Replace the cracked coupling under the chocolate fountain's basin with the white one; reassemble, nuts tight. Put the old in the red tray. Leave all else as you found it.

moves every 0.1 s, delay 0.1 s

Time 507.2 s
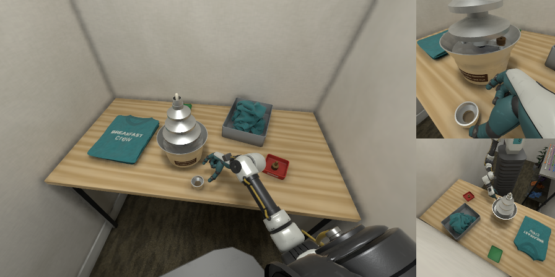C546 R500666362438576481470500595052t515501624i515592625m506543574r490540566l479539560e560631271 E477546

R499500499
hold
hold
hold
hold
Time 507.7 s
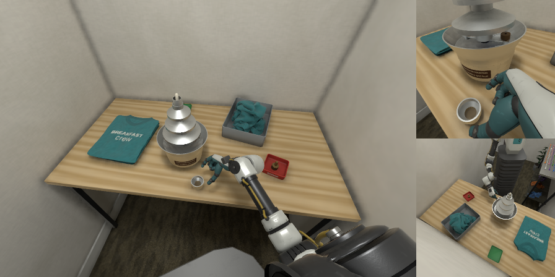C546 R499666362439576480469500595052t515501624i515592625m506543574r490540566l479539560e560631271 E477546

R499499501
hold
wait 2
R496502498
R492507496
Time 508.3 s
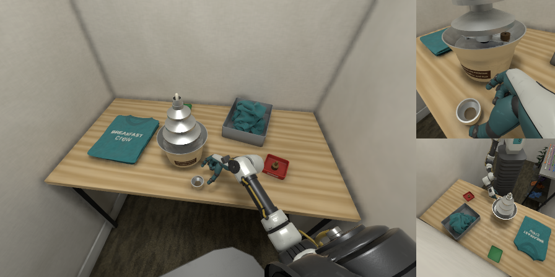C546 R499667362439576480469500595052t515501624i515592625m506543574r490540566l479539560e559631272 E477546

R486514495
R483518494
R482519494
R485517495t500503500i500497500
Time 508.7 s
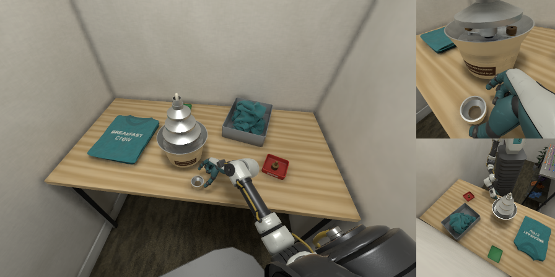C546 R494673360439576480469500595052t515501624i515592625m506543574r490540566l479539560e552633269 E477546

R489512496t500504500i500496500r500500499
R493507497t500503500i500497500r500501500
Rt500505500i500496500r500500499
R498500499t501500500i500501500r500500501
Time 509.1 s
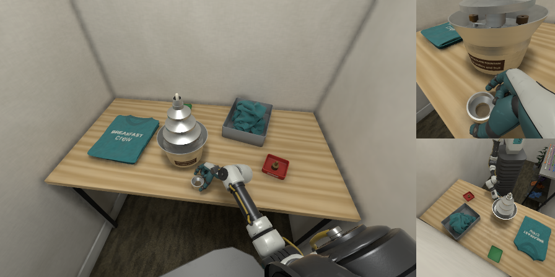C546 R490678359439576480469500595047t515504624i515589625m506543574r490540566l479539560e549633269 E477546

Rt500499500i500501500
Rt500510500i500489500
Ri500489500
Ri500489500
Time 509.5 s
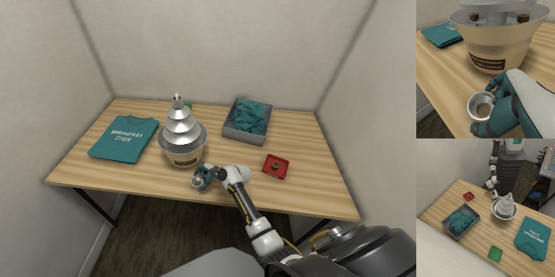C546 R490678359439576480469500595035t515512625i515581626m506543574r490540567l479539560e548633269 E477546

Rt500498500i500499500
Rt501503500i501494500r500500499l500500499
Rt501508499i501490499m500500497r500500497l500500498
Rt500513498i501488498l501500497
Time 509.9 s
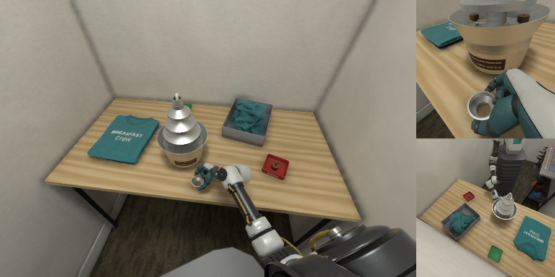C546 R490678359439576480469500595035t515511625i515579626m506543574r490540566l479539559e548633269 E477546

Rm500500497r500500497
R500497499t500515498i501486498m500500497r500500497l501500497
R500495499m500500497r500500497
R500491500t501514499m500500497r500500497l500500498
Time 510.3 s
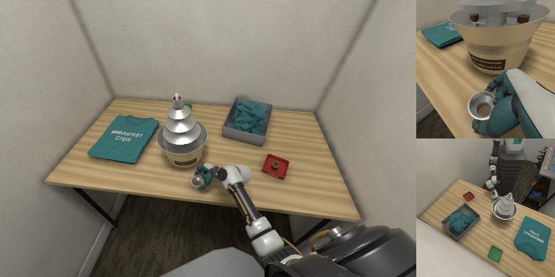C546 R490678359439576480469500595034t515512624i515578625m506543570r491540562l480539556e548633269 E477546

R499486500m500500497r500500497l500500498
R499480499
R499476499m500500497r500501497l500501498
R499477499
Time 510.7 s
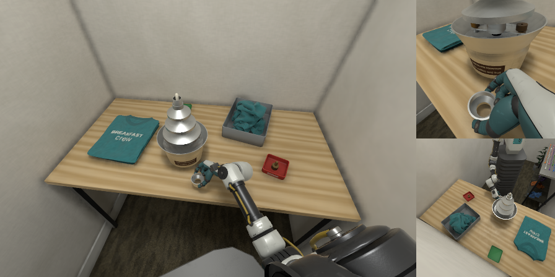C546 R490671359439576480469500595034t515512624i515578625m506543566r491540559l479539553e549633268 E477546

R499481499
R500487499m500501498r499501499l500501499
hold
hold
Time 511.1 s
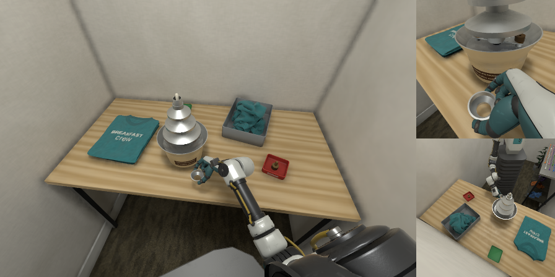C546 R490665359439576480469500595034t515512624i515578625m506544564r490541557l479540552e550633268 E477546

R499499500m500501499r500501499l500501499
hold
R499497500
R499492498500499500500
R499483497501498499500
R499469494500497499500
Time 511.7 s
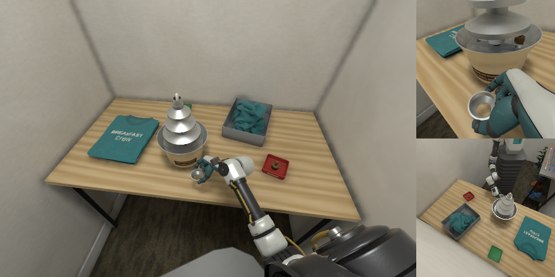C546 R490664359439576479468500595035t515512624i515578625m506545562r490542556l478542551e550633269 E477546

R499457493500496500500
R499448492500495500500
R499444491500495500500
R498442491500495500500
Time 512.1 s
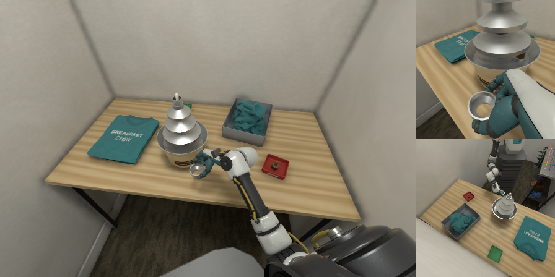C546 R490647356441577476463500593035t515512624i515578625m506545562r490542556l478542551e554632272 E477546

R498443492500495500500
R498445495
R497444499
R496444505499501500500
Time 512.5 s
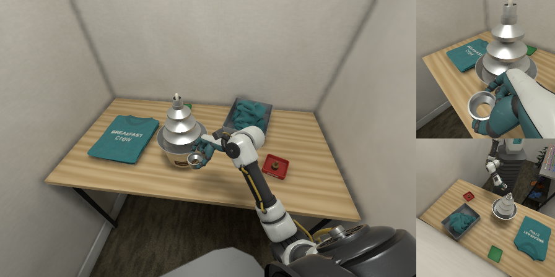C546 R490624353442577474459500591035t515512624i515578625m506545562r490542556l478542551e555629282 E477546

R495444509499503500500
R494444511500504500500
R494445512500504500500
R494446514500504500500
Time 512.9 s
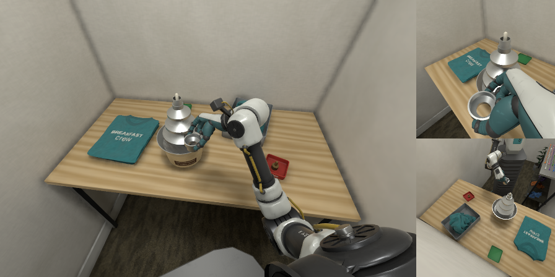C546 R488602357441577476462500593035t515512624i515578625m506545562r490542556l478542551e548622297 E477546

R493451516500504499500
R489460524500504499500
R486471533
R483483542500501500500
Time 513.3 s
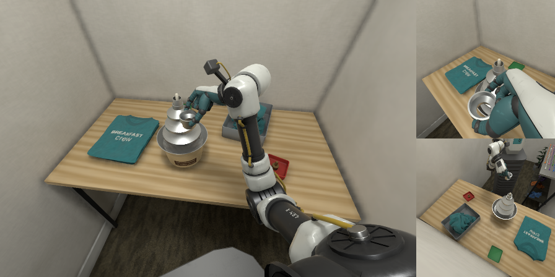C546 R485584366440577479468501595035t515512624i515578625m506545562r490542556l478542551e535612311 E477546

R482490547
R481494550
R480495550501501500500
R481495549
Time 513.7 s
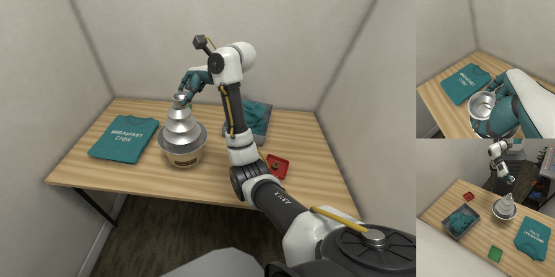C546 R478581385440577478468502595035t515512624i515578625m506545562r490542556l478542551e526600319 E477546

R483495544
R487496533
R491497522
R495498510
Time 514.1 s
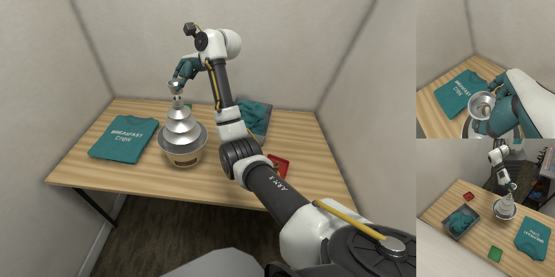C546 R472579401440577478468502595035t515512624i515578625m506545562r490542556l478542551e521588325 E477546

hold
hold
hold
hold
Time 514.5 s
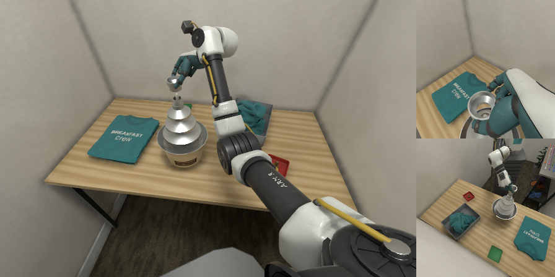C546 R471579403440577479468501595035t515512624i515578625m506545562r490542556l478542551e521588325 E477546

hold
hold
R500498498
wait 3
R500499498
R500501498501500501500
R500504498
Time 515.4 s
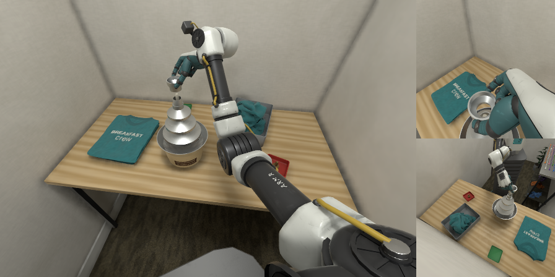C546 R471579403440577479469501595035t515512624i515578625m506545562r490542556l478542551e521588325 E477546

R499507498
R499513498
R499517498
R499518498
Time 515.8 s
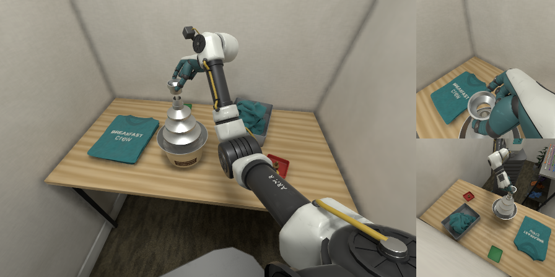C546 R471584403439577480468500595035t515512624i515578625m506545562r490542556l478542551e522592323 E477546

R499516498
R499512498
R500510498
R500506499
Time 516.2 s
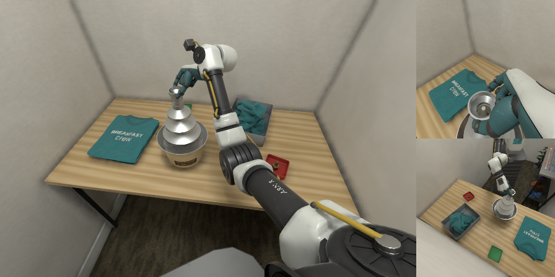C546 R471590403439577480468500595035t515512624i515578625m506545562r490542556l478542551e522595322 E477546

R499503499
hold
R499500498
hold
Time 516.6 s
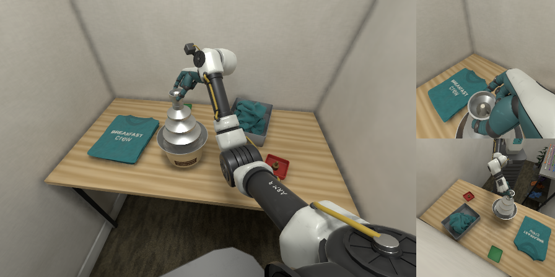C546 R471592403439577480468500595035t515512624i515578625m506545562r490542556l478542551e523596321 E477546

hold
Rt500507499i501493499
Rt499500500i499500500
Rt500498500i500502500
Rt500496500i500504500
Rt500492500i500510500m500499503r500499502l500499501
Ri500509500m500499506r500497503l501497503
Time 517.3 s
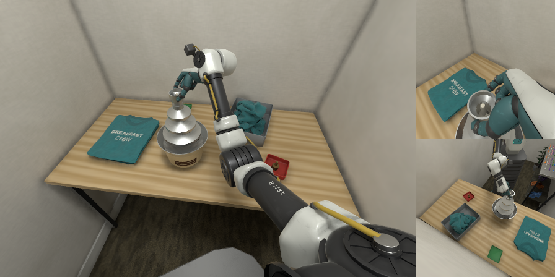C546 R472593403439577480468500595039t515509624i515582625m506545562r490542556l478542551e523596321 E477546

Rt500496500i500506500m500500507r500499506l500498505
Ri501501500m500500506l500499503
R502495499t500501500m500500506r500500504l500500502
R505490500r500500502l500501503
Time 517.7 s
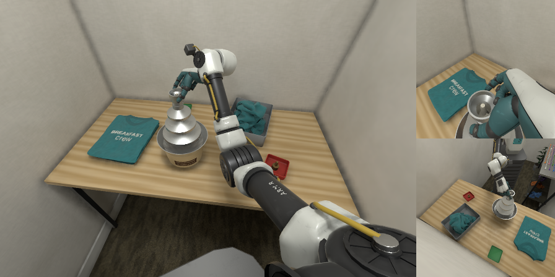C546 R471593403439577480468500595048t515504624i515589625m506544570r490540562l478539555e523596321 E477546

R512482502r500500502
R519473504m500500501r500500502
R528466505500499500500r500500502l501500501
R533463504500498500500r500500502
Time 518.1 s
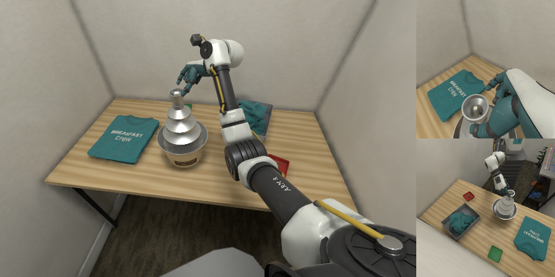C546 R479584405439577480468500595047t515504624i515589625m506544574r490540565l478540558e528591325 E477546

R538461502500496500500t500488500i500511500
R541460499500495500500t500483498i500517498l500499501
R542461498500494500500t500486498i500514498
R540462497500494500500
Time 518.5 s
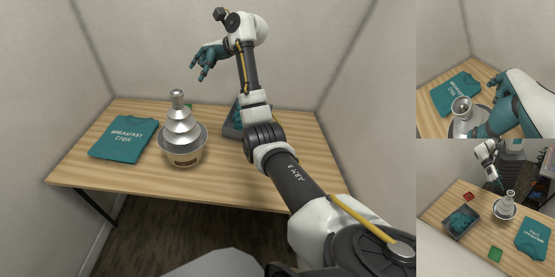C546 R493571406440577476463500593066t515492624i515602625m506544574r490540566l479539559e536583330 E477546

R533468497500495500500
R523477497500497500500t500499500
R513486498500498500500
hold
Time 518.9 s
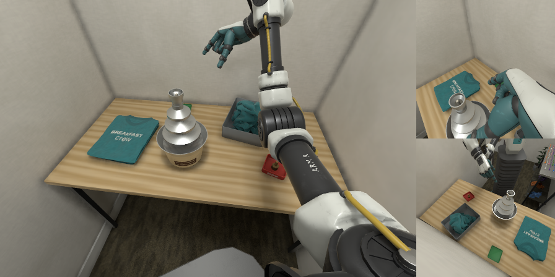C546 R505560406442577473458500591072t515488623i515606624m506544574r490540566l478539559e544573333 E477546

R500497498
hold
hold
hold
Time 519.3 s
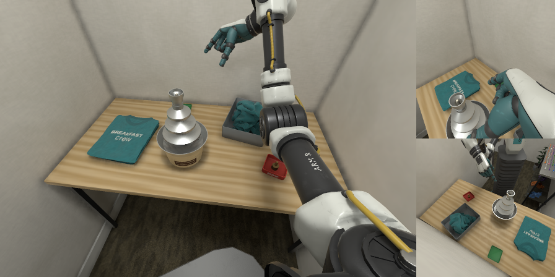C546 R506559406442577472457500590072t515488623i515606624m506544574r490540566l478539559e546572334 E477546

hold
hold
hold
hold
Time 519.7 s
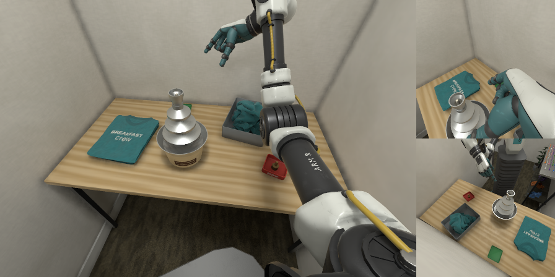C546 R506559406442577472457500590072t515488623i515606624m506544574r490540566l478539559e546572334 E477546

hold
hold
hold
hold
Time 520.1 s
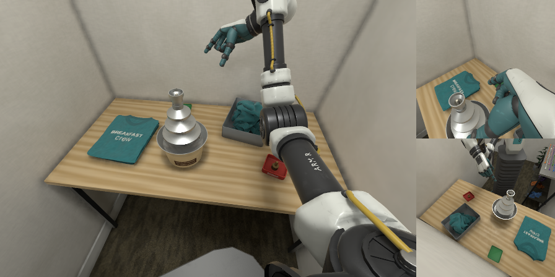C546 R506559406442577472457500590072t515488623i515606624m506544574r490540566l478539559e546572334 E477546

done
